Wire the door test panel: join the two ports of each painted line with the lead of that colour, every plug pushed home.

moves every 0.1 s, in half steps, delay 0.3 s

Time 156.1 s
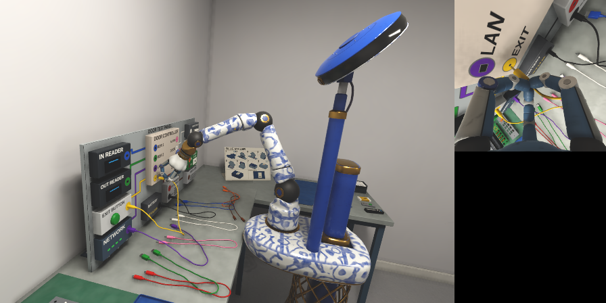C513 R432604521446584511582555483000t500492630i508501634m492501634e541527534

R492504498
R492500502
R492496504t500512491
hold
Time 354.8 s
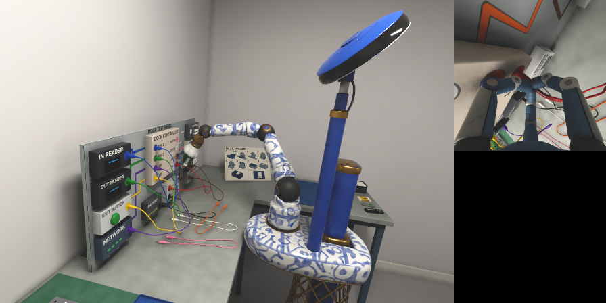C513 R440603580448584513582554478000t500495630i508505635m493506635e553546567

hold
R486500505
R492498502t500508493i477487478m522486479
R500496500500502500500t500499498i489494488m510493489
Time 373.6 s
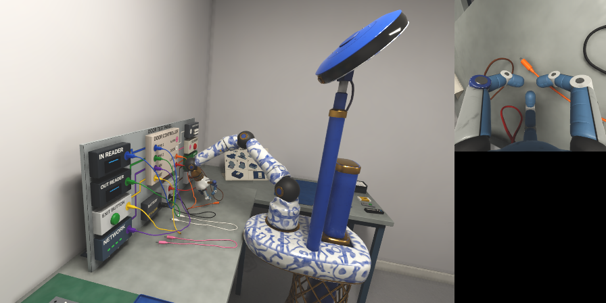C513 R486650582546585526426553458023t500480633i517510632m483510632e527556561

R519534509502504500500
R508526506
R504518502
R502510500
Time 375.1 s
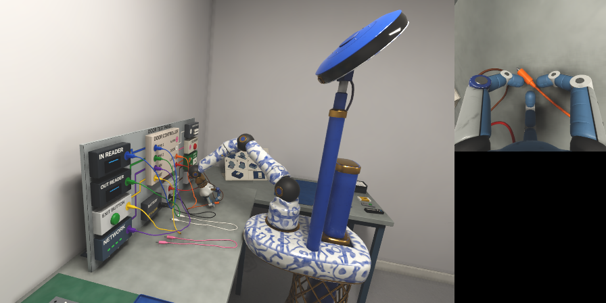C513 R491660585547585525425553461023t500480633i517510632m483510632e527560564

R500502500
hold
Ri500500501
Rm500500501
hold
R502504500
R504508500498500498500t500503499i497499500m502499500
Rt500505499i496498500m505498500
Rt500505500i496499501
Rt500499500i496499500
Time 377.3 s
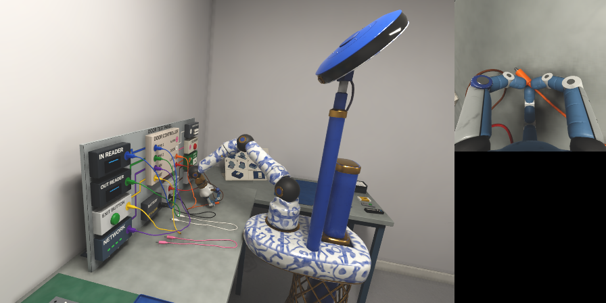C513 R491661584547585524425553460007t500485631i509504633m492503632e527560564

R500470500t500503499i492496495m508497495
R502470500t500503499i491496494m509497494
R502476500t500503499i490496493m510497493
Rt500503499i489496493m511497493
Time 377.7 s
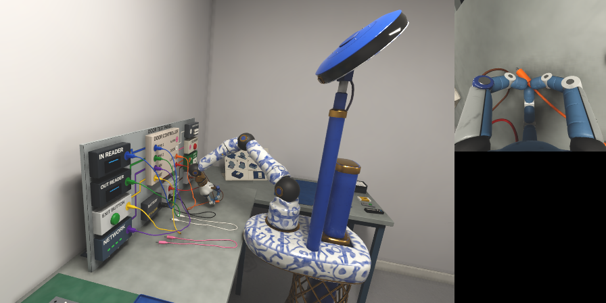C513 R491656584547585524425553460005t500487630i509504633m491503632e529557563

Ri488496492m512497492
R500500500t500503499i487496491m513496492
Rt500504499i486495491m514496491
Rt500504498i486495490m514496490
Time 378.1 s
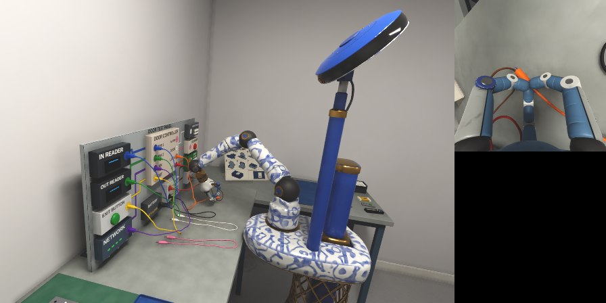C513 R491652584547585524425553460002t500490629i509502633m491501632e530555563

R502498500t500505498i485494489m515495489
R516494495t500506497i484494487m516494488
R534486492500498500500i483493487m517494487
R552466493498480498500t500506496i482493486m518493486e550452493
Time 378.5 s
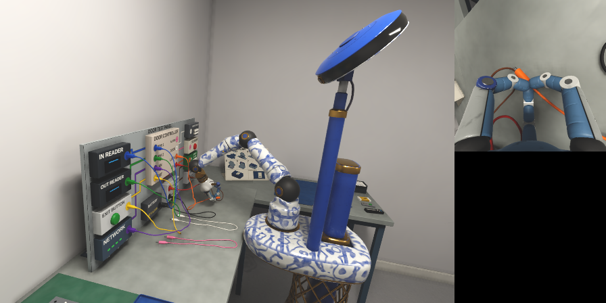C513 R491652584547585524425553460002t500490629i508502633m491501633e530555562

R564450498494460496500t500507496i481492485m519493485
R553438515492446494500
R530434532492440492500t500508495i480492483m520492483
R506438544493438490500t500509494i479491482m521492482
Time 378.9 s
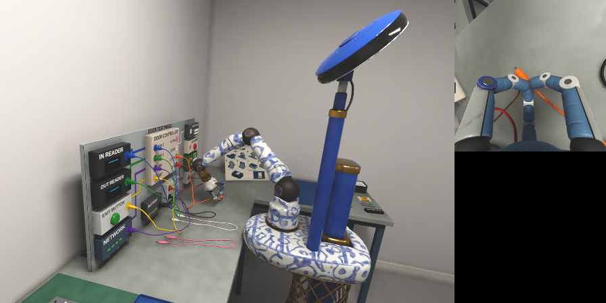C513 R498649583546585527428553455001t500491630i508502634m492501633e535549562

R495444548495438490500e541472488
R485450549495438490500t500510493i478491480m522491480
R481454549495438490500
R479458547497438490500t500511493i477490479m523490479
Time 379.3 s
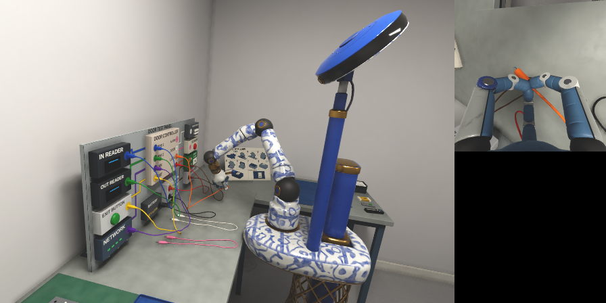C513 R505634591534584542462553424001t500491630i508501634m492501634e551535556

R477460549501436490500t500511492i477490478m524490478
R475464549501436490500t500512492i476489477m524490477e532492500
R473466548503438490500e532498504
R469468548503438490500e530500506
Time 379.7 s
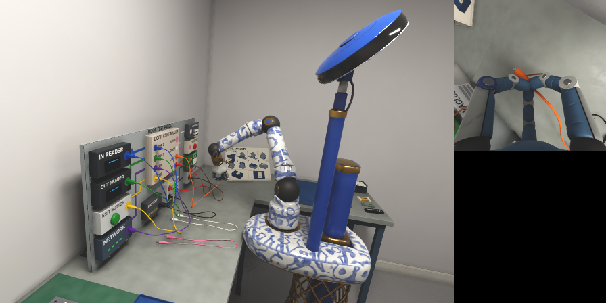C513 R500624602518583552505552415001t500491630i508501634m492501634e558532554

R464470546505436490500e531504510
R460472546506436492500t500512491i475489476m525489476
R458476546506436494500
R452478547508436494500
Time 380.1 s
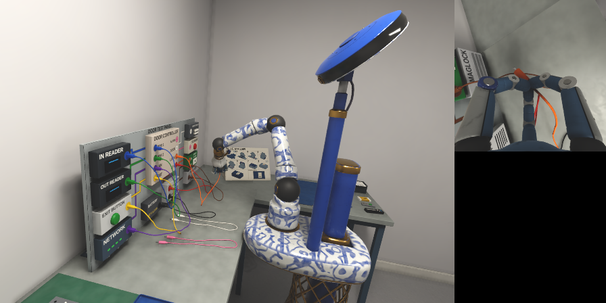C513 R493617612499582558547551428001t500492630i508502634m492501634e565532556

R446482545510438495500
R438486541510438495500
R432488540510438495500
R428494534510442497500
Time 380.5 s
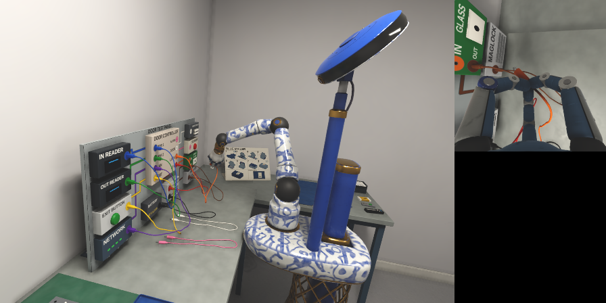C513 R482611622477580556577550461001t500492630i508502634m492501634e569537562

R431498528508452500500
R445500517504472502500
R462502510502488502500
R480500503
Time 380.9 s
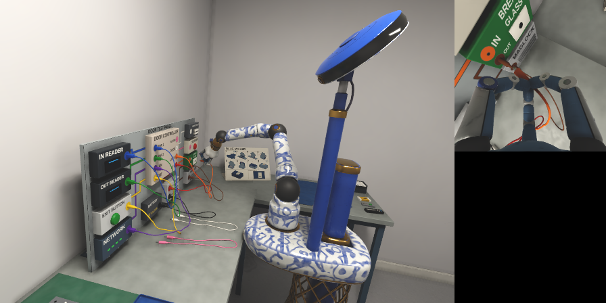C513 R467609630457577547588548501001t500492630i508502634m492501634e568548572

hold
hold
hold
hold
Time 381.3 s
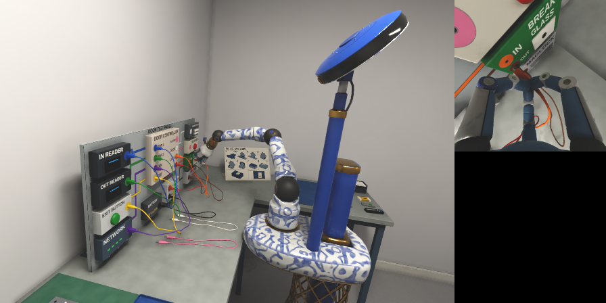C513 R460609632453577544587548509001t500492630i508502634m492501634e564552574

hold
R494500500
R486502501
R482504501
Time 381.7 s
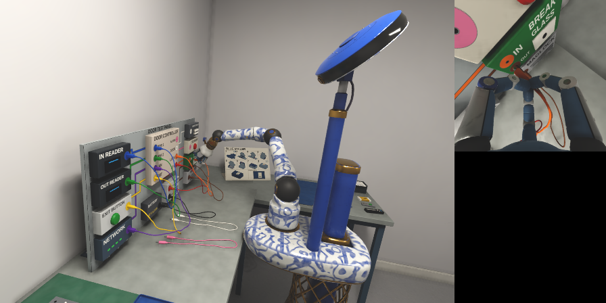C513 R460609632453576544587549509001t500492630i508502634m492501634e565552574

R484504501
R488502503500502500500
R490502503
R492504500
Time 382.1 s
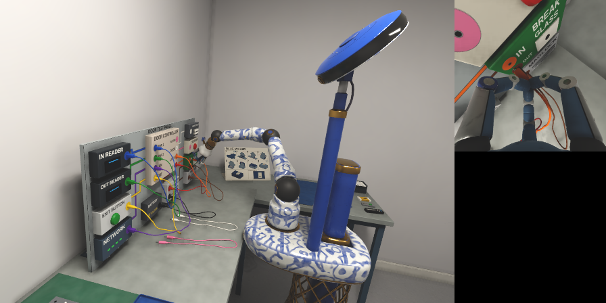C513 R457609632453577544587548509001t500492630i508502634m492501634e562553575

R494506500
R492506500
R492506500
R492502500
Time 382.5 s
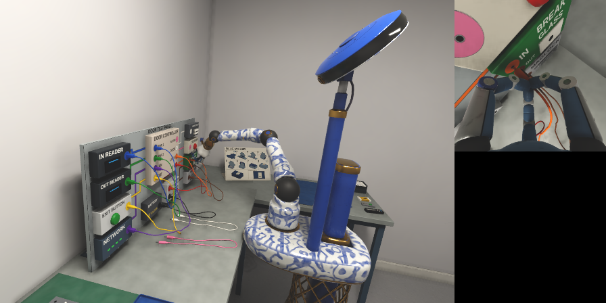C513 R455610632453577544587548508001t500492630i508502634m492501634e559554575

R490498501
R492496500
R494498500
hold
